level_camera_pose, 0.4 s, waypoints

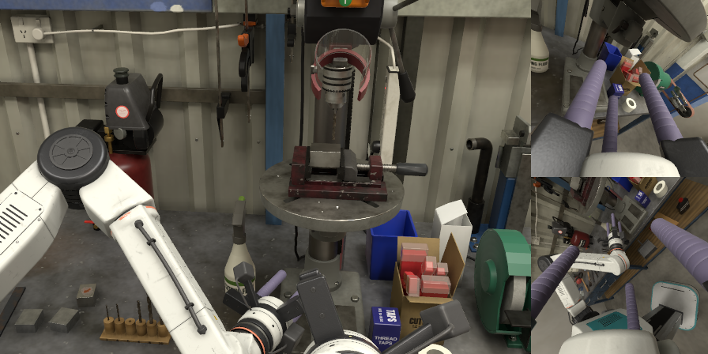R 68 372 389, 8 52 85, 98 13 -17, 116. L 59 579 749, 47 9 88, 66 -69 -28, 58. Camera 1776, 0 44 90, 100 0 0
R517593347508552585598513483116 L515645437547509588566431472058

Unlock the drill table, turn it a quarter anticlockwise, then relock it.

R517593347509552585598513482116 L512652450569507572550424459054
